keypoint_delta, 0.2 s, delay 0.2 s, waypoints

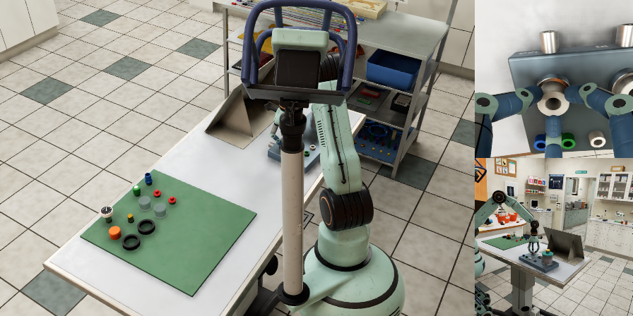R 177 1156 1471, 1 100 0, 95 0 31, 27, tips 0 -22 145, 18 11 146, -20 11 146. Base. Camera 1225, 0 64 76, 100 0 0

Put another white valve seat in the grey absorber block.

R500510500514500504486500495t500510496i488492494m512492495 B500500500
